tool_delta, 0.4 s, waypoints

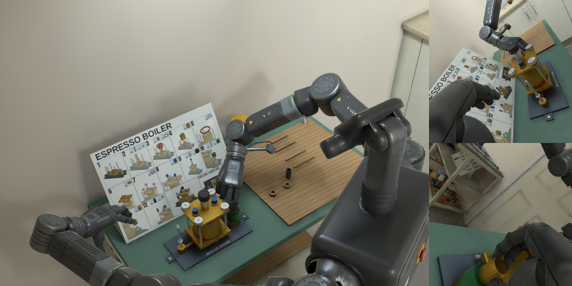R -16 1195 1064, -19 93 -31, -13 -34 -93, 17, tips 13 32 123, 24 67 125, 5 62 124, -10 40 63, -21 39 57. L -319 1073 858, 19 96 21, -61 28 -74, 96, tips 15 12 123, 21 -106 124, 4 -106 125, -13 -107 122, -28 -104 102. Base. Camera 1281, -4 66 75, 100 6 0

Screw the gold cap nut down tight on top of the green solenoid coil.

R505500498511473574483t509538481i497475490m500483492r500500496l500500497 L501499500500500500500 B500500500
